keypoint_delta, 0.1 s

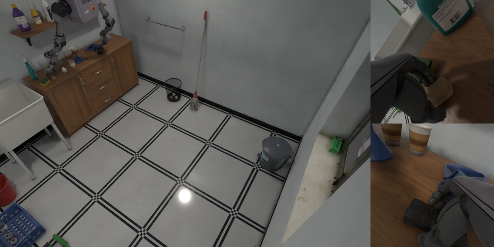R -1127 1474 2719, -12 94 -32, -94 0 34, 59, tips 15 10 124, 24 84 126, 5 83 125, -11 40 66, -27 38 59. L -1521 1461 2154, 12 98 -13, 75 0 66, 52, tips 15 -13 124, 23 -80 126, 5 -80 125, -11 -40 66, -27 -38 59. Base. Camera 1492, -1 72 69, 100 1 0

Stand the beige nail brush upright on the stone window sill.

R500500500505500498497500501t500500500i500500500m500500500r500500500l500500500 L500500500504500503496500497t500500500i500500500m500500500r500500500l500500500 B500500500
